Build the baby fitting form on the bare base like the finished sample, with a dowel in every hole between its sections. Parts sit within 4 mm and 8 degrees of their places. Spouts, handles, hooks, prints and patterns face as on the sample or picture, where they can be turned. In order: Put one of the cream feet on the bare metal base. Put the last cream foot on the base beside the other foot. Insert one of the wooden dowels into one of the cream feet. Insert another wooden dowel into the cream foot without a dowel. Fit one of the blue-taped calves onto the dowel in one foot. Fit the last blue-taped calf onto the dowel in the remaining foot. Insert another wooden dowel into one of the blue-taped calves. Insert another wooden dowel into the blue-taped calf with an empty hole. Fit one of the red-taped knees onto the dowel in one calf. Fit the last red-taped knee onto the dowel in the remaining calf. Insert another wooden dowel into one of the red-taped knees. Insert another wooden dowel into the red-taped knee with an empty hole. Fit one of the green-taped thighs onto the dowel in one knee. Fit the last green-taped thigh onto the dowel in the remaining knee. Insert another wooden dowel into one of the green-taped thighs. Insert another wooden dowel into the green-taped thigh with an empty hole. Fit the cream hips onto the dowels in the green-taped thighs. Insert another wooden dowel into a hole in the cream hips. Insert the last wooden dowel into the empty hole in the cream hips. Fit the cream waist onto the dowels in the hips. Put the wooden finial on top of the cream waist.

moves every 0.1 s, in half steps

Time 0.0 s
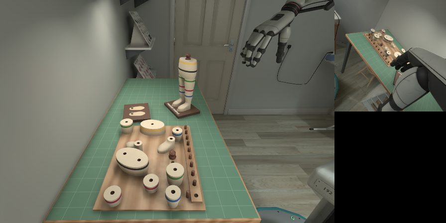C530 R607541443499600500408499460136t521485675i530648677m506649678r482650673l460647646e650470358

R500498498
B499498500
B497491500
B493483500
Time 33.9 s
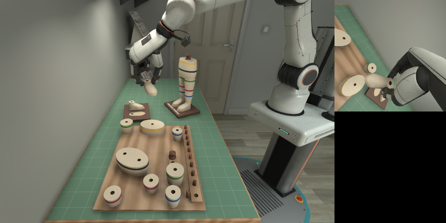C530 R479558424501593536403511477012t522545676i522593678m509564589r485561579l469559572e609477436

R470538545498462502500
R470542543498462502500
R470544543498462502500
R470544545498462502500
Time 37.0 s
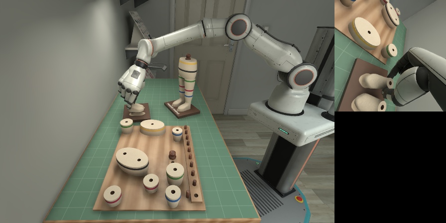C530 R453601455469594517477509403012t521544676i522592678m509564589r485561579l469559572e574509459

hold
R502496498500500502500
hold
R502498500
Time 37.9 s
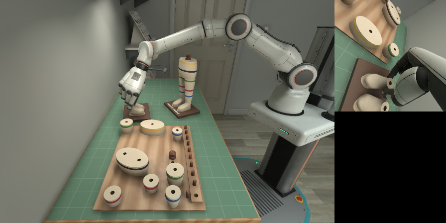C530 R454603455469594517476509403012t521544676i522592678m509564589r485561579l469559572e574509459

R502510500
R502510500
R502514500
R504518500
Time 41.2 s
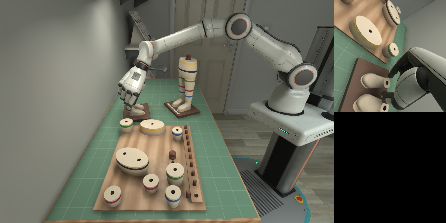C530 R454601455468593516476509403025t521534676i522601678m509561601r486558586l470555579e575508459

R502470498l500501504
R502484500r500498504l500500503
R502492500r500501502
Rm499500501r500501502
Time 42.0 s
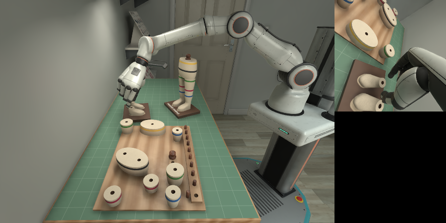C530 R453597456469594517474509404025t521534676i522600678m508562605r486557593l470555585e576507459

R499488516500520500500
R496488524500532500500
R493490532500536500500
R491492537500538502500
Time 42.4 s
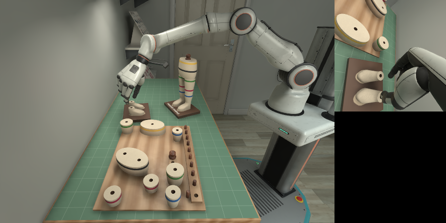C530 R452595462474594524452509413025t521534676i522600678m508562605r486557593l470555585e578504459

R491500537500538502500
R493508534500538502500
R496508526500530502500
R497504516502520502500
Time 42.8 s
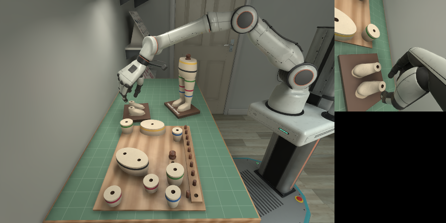C530 R451597469481594528432508427025t521534676i522600678m508562605r486557593l470555585e579502459

R499502508502512502500
hold
R502498500
hold
hold
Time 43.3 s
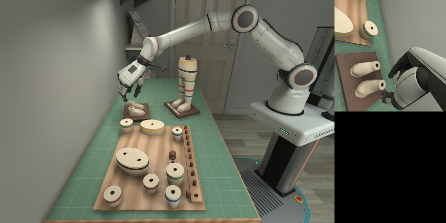C530 R450598470481594530429508430025t521534676i522600678m508562605r486557593l470555585e579502459

hold
hold
R504498500
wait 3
R504506498
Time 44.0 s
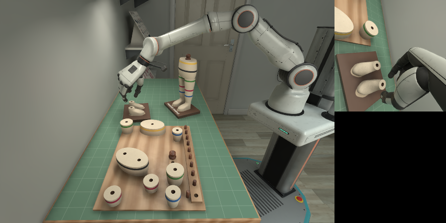C530 R451598470481594530429508430025t521534676i522600678m508562605r486557593l470555585e579501459

R504516498
R504526500
R502530500
R502526500
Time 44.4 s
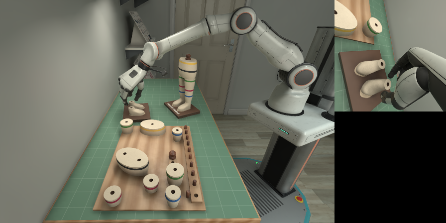C530 R451604470482594530429508430025t521534676i522600678m508562605r486557593l470555585e578503459

R502518500
R502508500
hold
hold
hold
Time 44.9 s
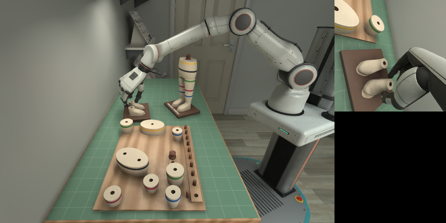C530 R451606470481594530429508430025t521535676i522600678m508562605r486557593l470555585e578504459

hold
Rt500501500
Rt500504500i499497500
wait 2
Rt501498500i500496500
hold
R502498498i500496500
Rt500499500i500496500
R504498500500496500500i500496500
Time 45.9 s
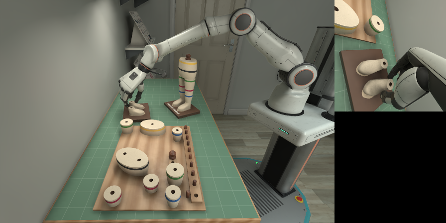C530 R451606470481594530429508430022t522535676i522594678m508562605r486557593l470555585e578504459

R504498500500490500500i500496500
R502498500500486500500i500496500
R502496500500486500500i501495500
R504498500500484500500i501495500
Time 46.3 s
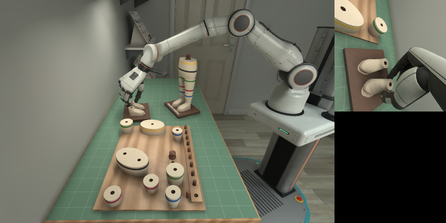C530 R451606470479594528436508424021t522534676i522591678m508562605r486557593l470555585e577505460

R504498500500484500500t500504500i501496499m499500500
R504498500500488500500t500510498i501490496m500500496r500501497l500501497
R506500501500490500500t501517496i502484494m500500495r500500496l501500496
Rt501516496i502482494r500500496l501501496
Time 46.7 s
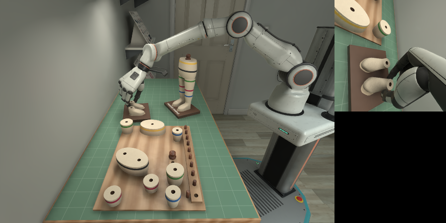C530 R451606470475593526444508417016t521538676i522590678m508562602r486557591l470556582e576507462

Rm500500495r500500496l501501496
Rr500500496l501501496
Rm501500496r500501496
Rt501519495i503478493m501500496r500501496l500501497
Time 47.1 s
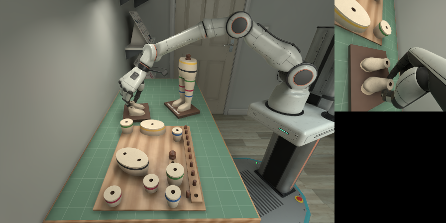C530 R451606470475593526444508417015t521539676i522589678m509562597r486557586l470557578e576507462

Rt503530491i505468488m500500496r499501496l500501497
Rt503531490i506466487m500500496r499501496l500501497
Rt503532490i506465487m500500496l500501497
Ri506465486m500501496r500502498
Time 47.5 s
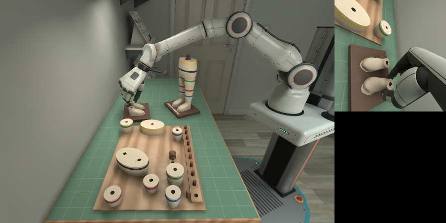C530 R451606470475593526444508417014t521540676i522589678m509562592r486558581l470558574e576507462

Rl500501498
R504498500500498498500m500502498r500502499
R504498500500496498500
R506498501500494500500r499502499
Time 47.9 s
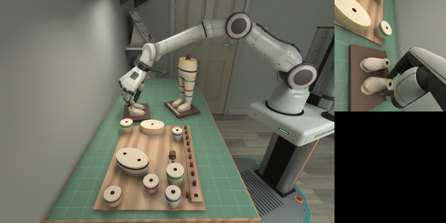C530 R451606470476594525446509416015t522540676i522589678m509564589r486560580l469559572e576508462

R506498501500490500500
R506498501500486500500
R506498501500486500500
R506498501500486500500
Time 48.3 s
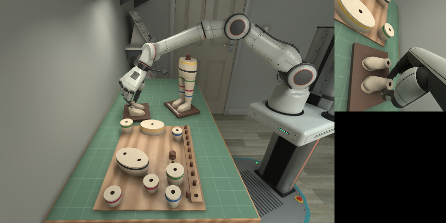C530 R451606470473593523453508412015t523540676i522589678m510564589r486561580l469559572e575509463

R506498501500486498500
R506498501500486498500
R506500501500488500500
R506500501500490500500t499532489
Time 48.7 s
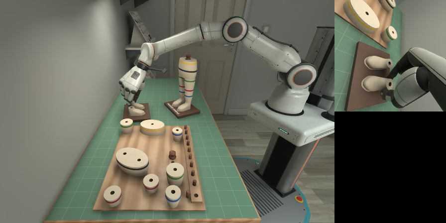C530 R451606470471593521462508408015t523540676i522589678m510564589r486561580l469559572e574512464

hold
R504498500500498498500
hold
hold
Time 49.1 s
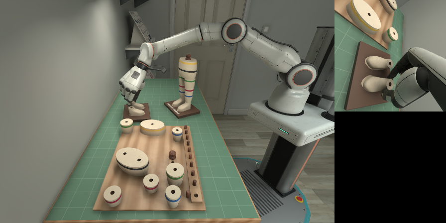C530 R451606470471593520465509407015t521540676i522589678m510564589r486561580l469559572e573513465

Rt501524493i505473490
R504500500t500508498i501491497
Rt501500500i500501500
Rt501499500
R504496500t501498500i500501500
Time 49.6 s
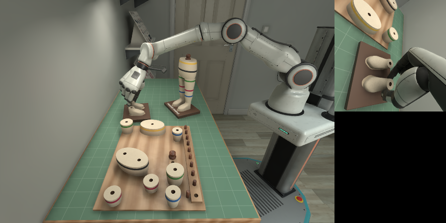C530 R451606470471594520465509407018t521538676i522592678m510564589r486561580l469559572e573513465

R504494500t501498500i500501500
R504494500t501494500i500506500m500499502r500499502l500499502
R502492498t500495500i500508499m500496506r500500505
R502488498t500497500m500496508r500498505l501497507
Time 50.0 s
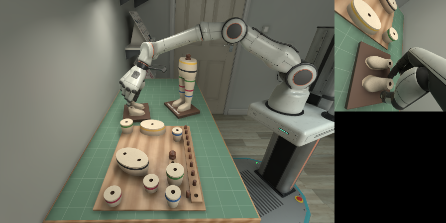C530 R451605470471594520465509407025t522533676i521597678m510563591r486560582l469559574e573513465

R502482498i500503500m499499512r500497509l501498504
R502472500i500500501m499500509l501498508
R502462500m499501507r500501505
R502462500r500500503l501499505
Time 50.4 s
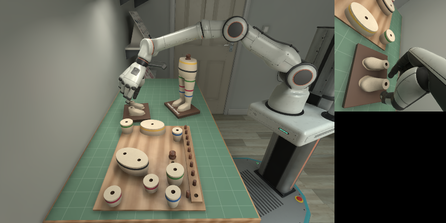C530 R451600470471594520465509407026t522533676i522601678m509561603r486558591l469556582e574511465

R502472498m500501502r500500503
R504486498r500499502l501500502
Rm500501501
hold
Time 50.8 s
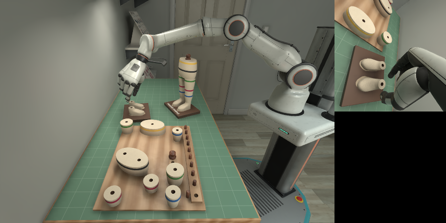C530 R451596470471594520465509407027t522533676i522600679m509562605r486557593l470555585e575510464

hold
Rt499499501i500502500m500500502
Rt499489503i501513502m499501517
Rt499473503i502529502m498513545
Rt501464500i507539499m498554565
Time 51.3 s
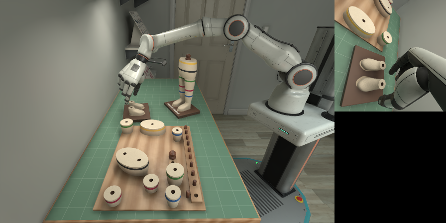C530 R451597470471594520465509407059t521515679i523622681m507567638r486557593l470555585e575510464

Rt501465497i508529498m498585553
Rt500476496i509517497m502571525
Rt500488497i506508498m503533502
Rm503510499
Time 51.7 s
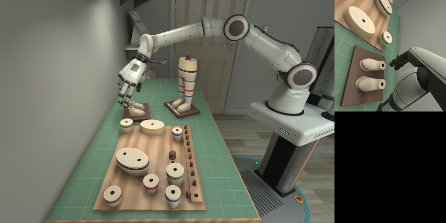C530 R451597470471594520465509407136t521485675i533647677m509645677r486557593l470555585e575510464

Rm501504500
hold
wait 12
R505496494t500511502i500492501m500495500
R509496489t500517502i500486501m500489500
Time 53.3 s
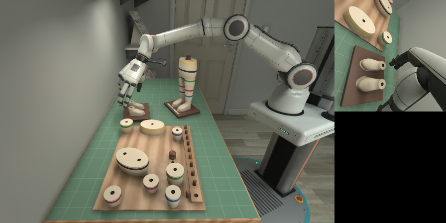C530 R451597470471594520465509407136t522487676i534646678m509648678r486557593l470555585e575510464

R513494485498502500500t500516501i500487500m500488500
R516492481498504500500t500511500i500489500m500488500
R518492478498504498500t499510500i500489500m500488500
R523492472498504498500t499513500i500488500m500488500
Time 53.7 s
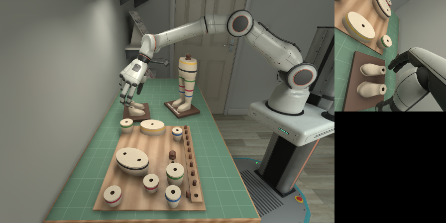C530 R454596466472594519463508408104t522505677i534629678m509632678r486557593l470555585e577505462

R529492466498506498500t500512500i500489500m500488500
R531490465498506498500t500510500i500488500m500488500
R533488463496508496500t500509500i500488500m500488500
R535490463496508496500t500509500i500488500m500488500
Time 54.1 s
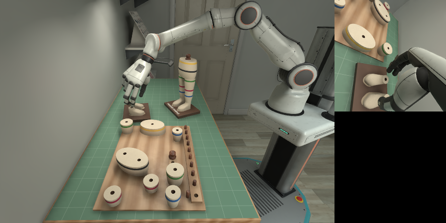C530 R460594459475595519458507410074t521519677i534613678m509616678r486557593l470555585e583498459

R535492463496508496500t500509500i500488500m500488500
R537494463494510495500t500509500i500488500m500488500
R537494465494512495500t500509500i500487500m500488500
R537494465494512495500t500510500i500487500m500488500
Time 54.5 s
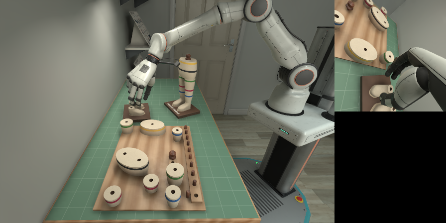C530 R468593450479596518451505413047t521530677i534598678m509601678r486557593l470555585e589491455

R537494465494514495500t500511500i500494500m500488500
R539496465492516495500t500511500i500495500m500495500
R539496467492516495500t500505500m500495500
R539496471492516495500i500499500m500499500
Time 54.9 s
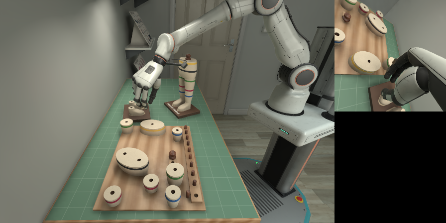C530 R477593443484598515441503419026t521542677i534589678m509591678r486557593l470555585e595485452

R541498470490516495500t500505498i499496499m500495499r500500499l500500499
R541498470490518495500t500503500i500499500m500499500r500500501l501500500
R543500472490518495500t500505499i500497499m500498499r500500499l500500499
R543500472490516495500t501507498i500497499m500497499r500500496l500501497
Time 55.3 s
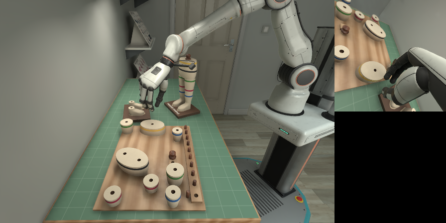C530 R485593436489599510431500428020t521546676i534587678m509587678r486557593l470555584e603480450

R545500472492516495500t500499500i500501500m500501500r500500501l500500501
R543500474492514497500r500500502l500500501
R544502478492514497500
R546502478494514497500
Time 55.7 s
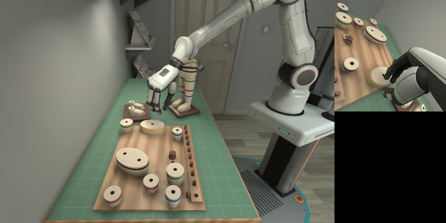C530 R495593430493600505422497437021t521546676i534587678m509588678r486557594l469556584e610476448

R546502478494512497500l501500500
R548504480494510499500
R548506482494510499500
R548506484494508497500
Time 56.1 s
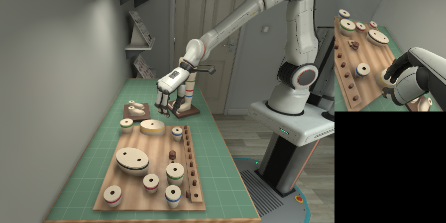C530 R505595425493600501417495444022t521545676i534588678m509588678r486557594l470556585e618472446

R549506486496506498500
R547508490496506498500
R543508496496506500500
R538506499498506500500
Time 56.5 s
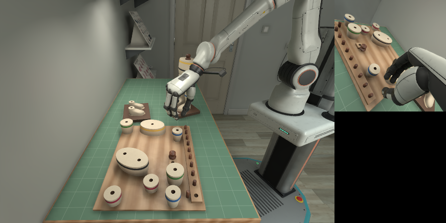C530 R515596422494600498414494449022t521545676i534588678m509588678r486557594l470556585e626470446

R534506501498504498500
R526506502498502498500
R518504506
R512502505
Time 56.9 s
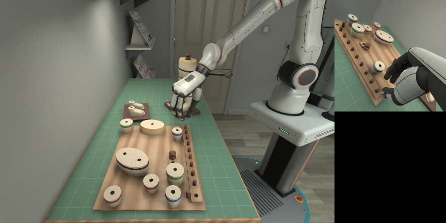C530 R521597423494600497413493451022t521545676i534588678m509588678r486557594l470556585e630469446

R506500503
hold
hold
hold
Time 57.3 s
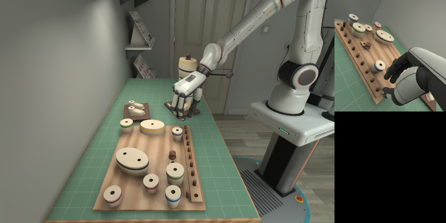C530 R521598423494600497413494451022t521545676i534588678m509588678r486557594l470556585e630469446

hold
hold
R500500502
hold
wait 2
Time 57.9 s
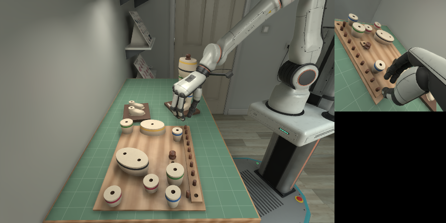C530 R521598423494600497413494451022t521545676i534588678m509588678r486557594l470556585e630469446

R504510498t500502500
R506526497t501509498i499496499m500496499r500500498l500500498
R508542497t500502500i500499500m500499500r500499500l501500500
R506550497t501508498i499496499m500496499r500500498l500500498
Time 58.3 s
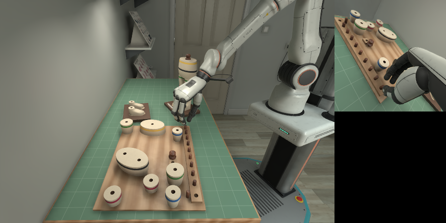C530 R522605422495600497413494451015t522550676i533586677m509586677r486557593l470555584e626470446

R504546498t499496501i501501501m500500501r500500501l500500501
R502530500t500502500i500499500m500498500r500500499l500501500
R502514500t499495502i501501501m500501501r500500501l500500501
Rt500497501
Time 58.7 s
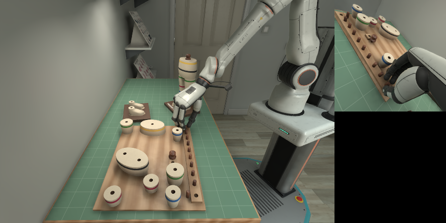C530 R522611422494600497413494451014t522550676i534585678m509585678r486557593l470556584e621471446

hold
hold
Rt500505500i500494500m500495500
hold
Rt500506500i500493500m500495500
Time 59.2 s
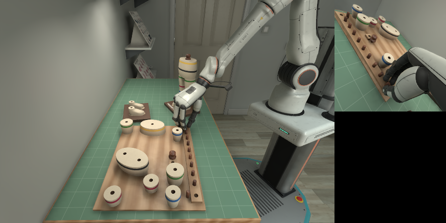C530 R522611422494600497413494451008t522551677i534580678m509581678r486557593l469556584e621471446

Rt500505500i500493500m500495500
Rt500506500i500494500m500495500
Rt500506499i499495499m500494499
Rt500503499m500499499
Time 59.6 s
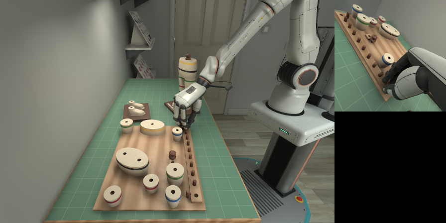C530 R522610422494600497413494451001t522553678i534575678m509577678r486557593l469556584e621471446

Rt500507497i499497498m500498498r500500499l501500499
Rt501511496i499496498m499497498r500500496l501501496
Rt501512496i499495498m499496498
Rt501510497r500500496l501501496
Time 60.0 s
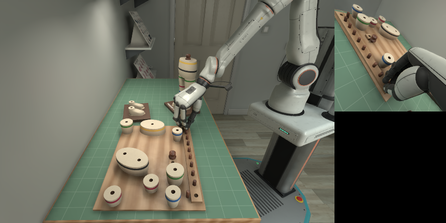C530 R522611422494600497413494451000t522556676i534573677m508577678r486557590l470557581e621471446

R500496500m500495498r500500496l501501497
R500484502r500500496l501501497
R496466504r500501496l500501497
R481452510500502500500r500501496l500501497
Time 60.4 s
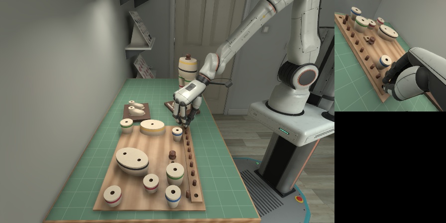C530 R521606423494600497413494451000t522556676i534573677m509577678r486557585l470558577e623471446

R460444520500504500500
R439444531500506500500r499501496l500501497
R422444539500510500500
R414450542500516500500
